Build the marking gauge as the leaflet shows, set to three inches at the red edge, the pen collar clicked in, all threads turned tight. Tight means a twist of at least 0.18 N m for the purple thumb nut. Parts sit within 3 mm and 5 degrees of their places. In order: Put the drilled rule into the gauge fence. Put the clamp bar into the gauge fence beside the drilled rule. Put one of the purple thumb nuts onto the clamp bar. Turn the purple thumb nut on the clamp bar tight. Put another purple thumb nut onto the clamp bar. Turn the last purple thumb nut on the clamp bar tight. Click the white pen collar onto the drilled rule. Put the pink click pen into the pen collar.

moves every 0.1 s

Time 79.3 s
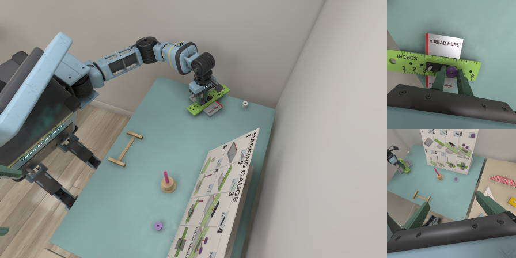C557 R408622285563576512518500402110e343637238 L512706426500600499420500440026e451669469

L500500500500500500500
hold
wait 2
L500500500500500500514
hold
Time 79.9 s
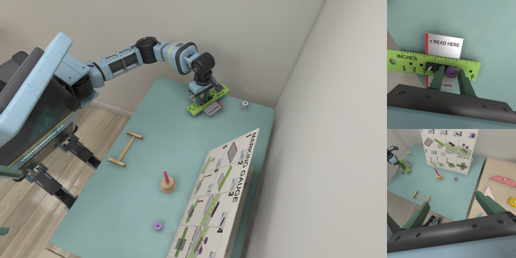C557 R408622285563576512518500402110e343637238 L512706426501600499420500440040e451669470

hold
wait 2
L500497500
L500493500500499500504
L499482499500498500500
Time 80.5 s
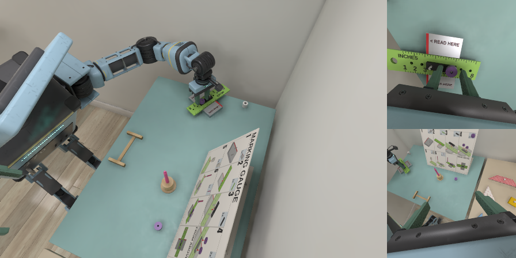C557 R408622285563576512518500402110e343637238 L512705426500600499420500440041e451669469

L497471497499497500500
L485470484496489498500
L470476468492479496500
L460482459489473496500
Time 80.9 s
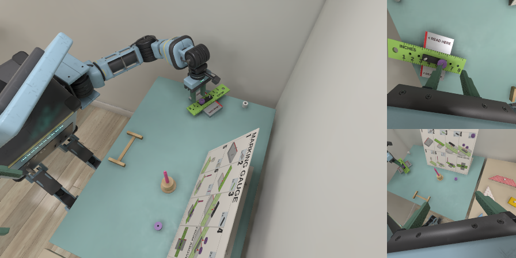C557 R408622285563577512518500402110e343637238 L506693419504600493431498427044e451667470

L457486456487470498500
L457488455487471500500
L457489455487472501500
L457490454488474502500e505496495
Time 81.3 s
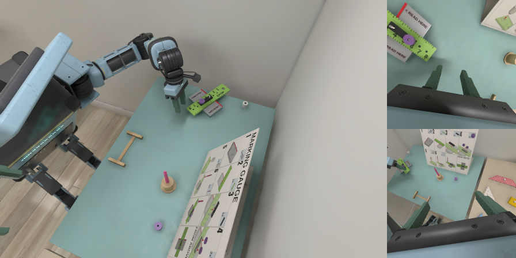C557 R408622285563577512518500402110e343637238 L490688402512597481463486408044e448666473

L458492453489476504500e511496487
L459494452491478506500
L460495451493480507500
L465497449494481508500
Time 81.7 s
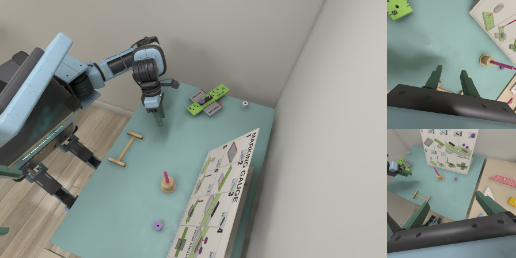C557 R408622285563577512518500402110e343637238 L470684379515595471501471404044e456665463

L471498446495482509500
L478500442496483511500e526496443
L485503440498484513500
L493505440500486512500
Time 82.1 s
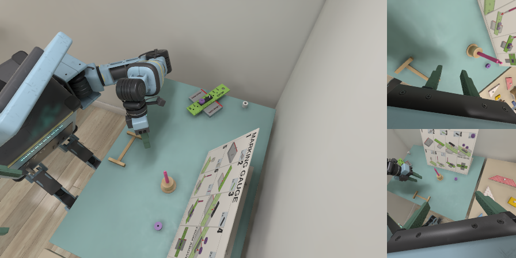C557 R408622285563576512518500402110e342637237 L460684354508595470530469410044e467664440

L499506440502489510500
L504507440504492508500
L508508441505494505500
L512510443507496503500
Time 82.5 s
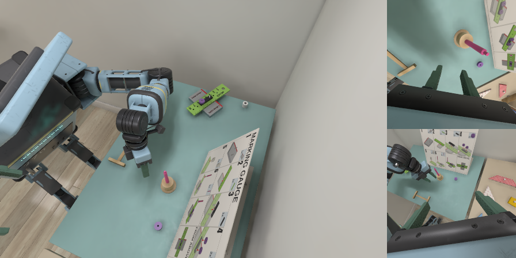C557 R408622285563577512518500402110e342637237 L461688328499597476545479413044e470664412

L515511444509498501500
L516511447509500500500
L516512452509500499500
L515513457508500498500
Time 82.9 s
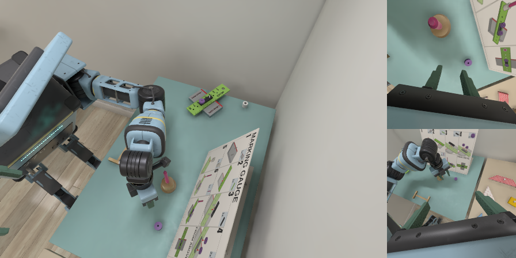C557 R408622285563577512518500402110e342637237 L467693306498599490547492412044e463660384

L513515462507501499500
L512516468506501499500
L510517477504500499500
L507517486502500499500
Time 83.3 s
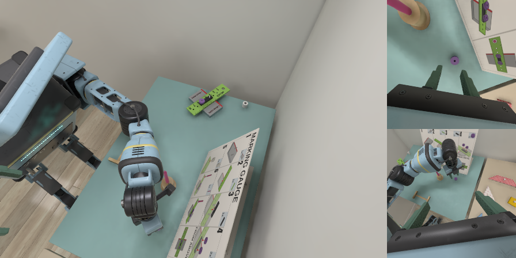C557 R408622285563577512518500402110e342637237 L471699292499600500547500412044e451659365

L505513494
L502506498
L501502500
hold
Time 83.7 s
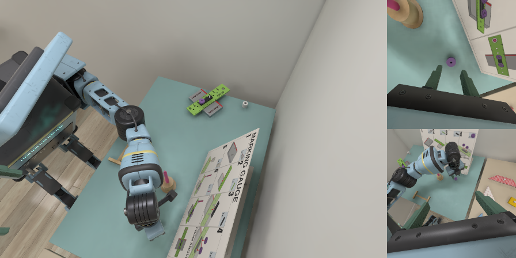C557 R408622285563577512518500402110e342637237 L472703290500600500547500412044e449660362

hold
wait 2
L501504501
L502509502
L503513502
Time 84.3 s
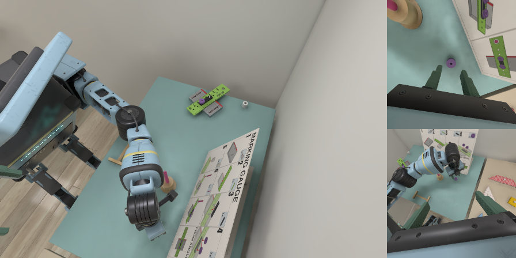C557 R408622285563576512518500402110e342637237 L473705291500600500546500411044e450661363

L503515502
L502516502
L501516502
L501513501
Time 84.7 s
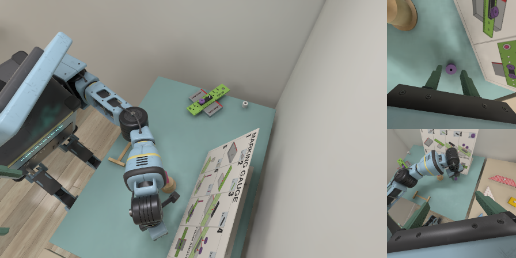C557 R408622285563576512518500402110e342637237 L473712291500600500546500411044e451665364

L501510500
L500506500
L500504500
hold
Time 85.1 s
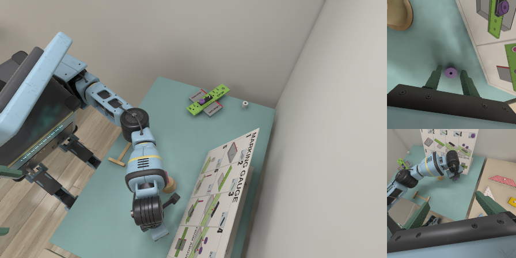C557 R408622285563576512518500402110e342637237 L474715291500600500546500411044e451666365

hold
L499500500500500500460
L499500500500500500460
L500500500500500500460
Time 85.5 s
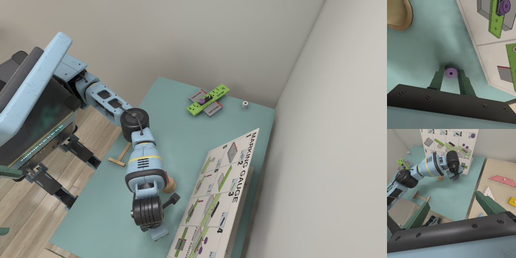C557 R408622285563576512518500402110e342637237 L473715291500600500546500411033e451667365

hold
hold
hold
L500497500
L500493500
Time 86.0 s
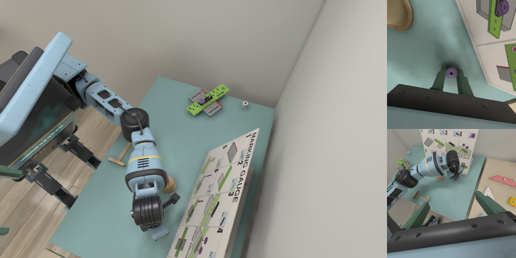C557 R408622285563577512518500402110e342637237 L474714291500600500546500411026e451666365

L500481500
L500469500500502499500
L500454501500508497500
L500444501500516494500
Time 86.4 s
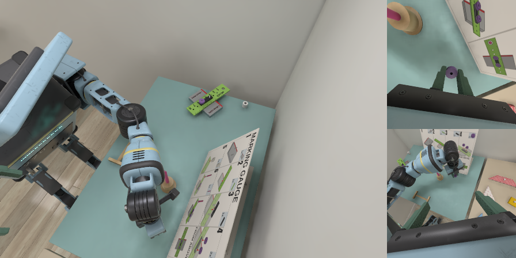C557 R408622285563577512518500402110e342637237 L474699292503600500539499408026e451659364

L500438501499528489500
L500437500499538485500
L501436499498541483500
L501436497496541483500
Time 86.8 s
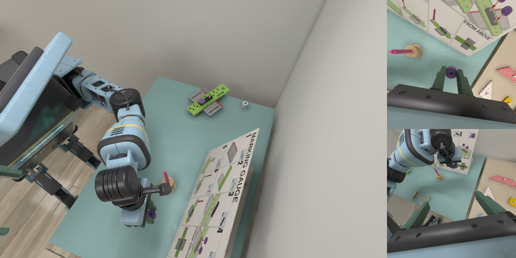C557 R408622285563576512518500402110e342637237 L474671291522597490484493401026e450644367

L501437495494541483500
L501437494494540483500
L499441493493537484500
L498448493493532486500
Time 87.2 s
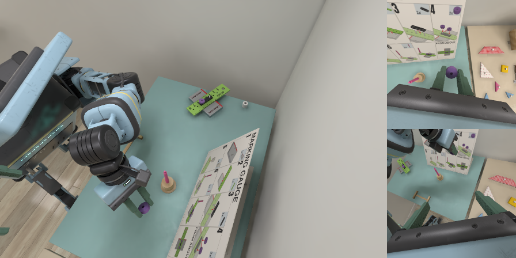C557 R408622285563576512518500402110e342637237 L474644288532588464432495427026e450633375

L498460494494525488500
L498472495496518491500
L499485497498510495500
L500493499499504498500
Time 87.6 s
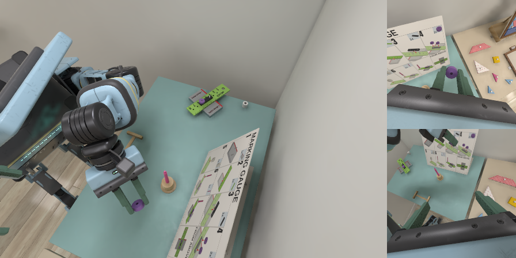C557 R408622285563576512518500402110e342637237 L473634287532582453417500444026e450629378

hold
L500500500
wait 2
B501501504
B503502514
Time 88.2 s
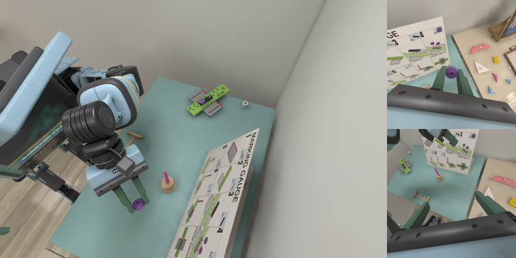C557 R408622286563576513519500402110e343637238 L474634288533582453417501444026e450629378

B507504529
B510507544
B513510556
B515511565
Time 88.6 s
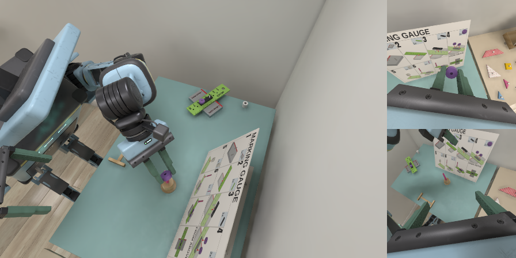C557 R426622297561576522533501406110e364637240 L491634309539582458426500433026e453629392

B516511570
B516512572
B515512569
B514510563
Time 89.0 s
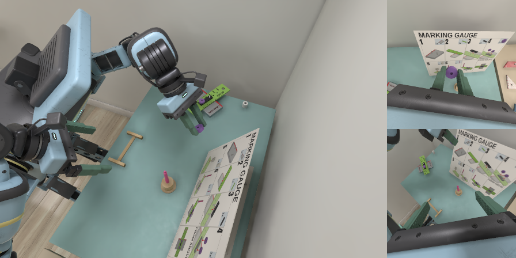C557 R449622319555577534552501415110e401637250 L510634344547582467442500419026e456629418

B512509554
B510507542
B506504527
B502501512
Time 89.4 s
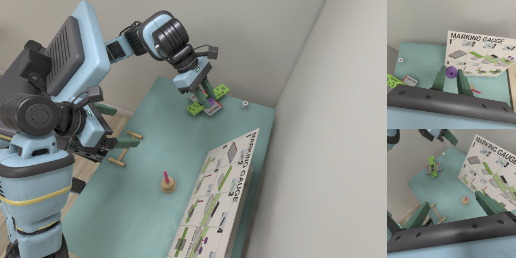C557 R459622333551577540561500421110e422637260 L517634364550582472451500413026e454629434

hold
hold
hold
hold
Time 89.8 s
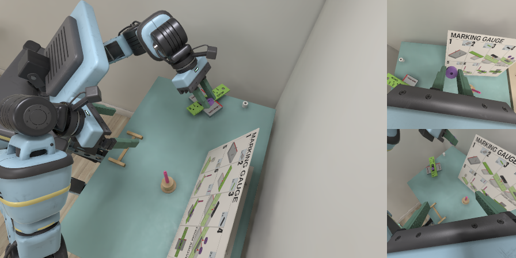C557 R458622332551576540561500421110e422637260 L516634363550582472451500413026e454629434

hold
hold
hold
L500502502499498501500
L501504505498495502500
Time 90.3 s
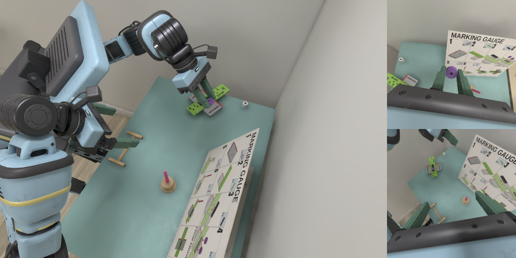C557 R459622332551576540561500421110e422637260 L516634364550582472452500412026e454629434

L502512515493487506500
L503521525488477510500
L505529535484467513500
L506533541481461514500
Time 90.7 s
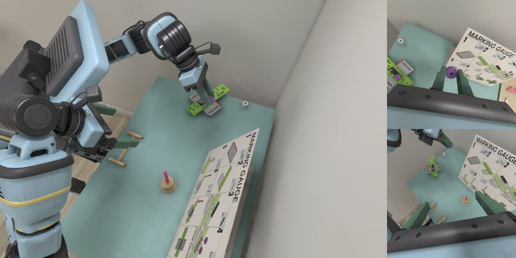C557 R459622332551576540561500421110e422637260 L518642374548584475484481403026e457634444

L506536544479458513500
L506536544478457512500
L506536543478457511500
L507536543479456511500
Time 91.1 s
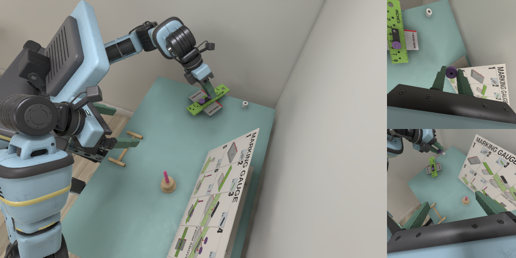C557 R459622332551576540561500421110e422637260 L520658393548585478547454424026e458646462

L506536544480456513500
L505536544481456515500
L504536543484456518500
L503536542488457521500
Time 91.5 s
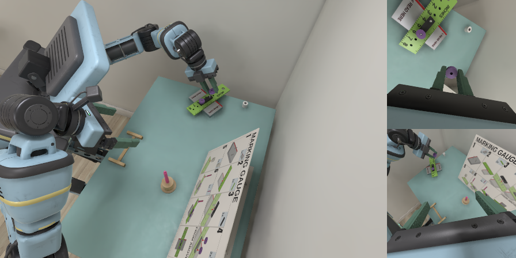C557 R459622332551576540561500421110e422637260 L522674412541590484589457484026e456656473

L502535540493458524500
L501533538497459525500
L499533533501464524500
L499533527503470520500
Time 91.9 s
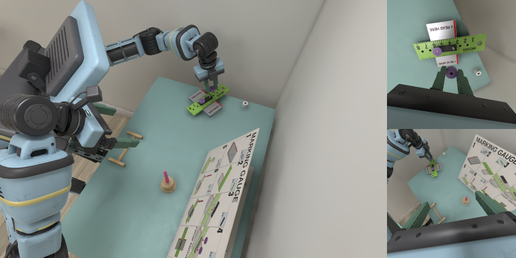C557 R459622332551576540561500421110e422637260 L523689428513599496590490542026e457660472

L499529517503480513500
L500523509502490507500
L500514504501496502500
L500507501
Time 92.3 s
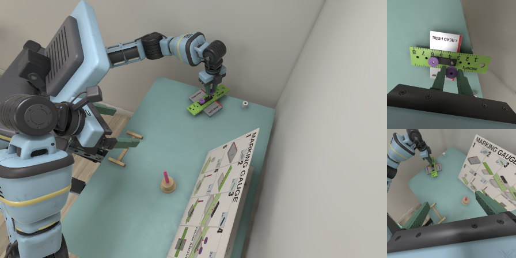C557 R459622332551577540561500421110e422637260 L522699433500600500581500559026e458663469

L500502501
hold
L500500500
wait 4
L500501500500499500500
